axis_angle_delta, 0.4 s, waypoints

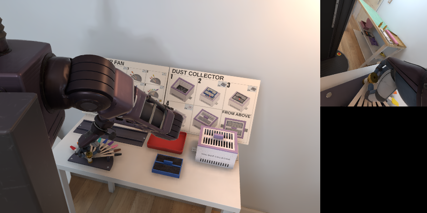R 330 -60 37, 0 -1 -100, -29 96 -1, 16, tips 14 19 91, 14 60 92, 5 36 61, -8 34 55, -18 33 49. Base. Camera -359 -264 722, 83 -8 -55, -7 -100 5

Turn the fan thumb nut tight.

position: -0.1 0.2 0.1; rotation: 0.01 0.02 1.00 43.1; gripper: 1.6; thumb: 0.1 0.0 0.0; index: 0.0 0.0 0.0; middle: 0.0 0.0 0.1; ring: 0.0 0.0 0.1; little: 0.0 0.0 0.0
base: 0.0 0.0 0.0
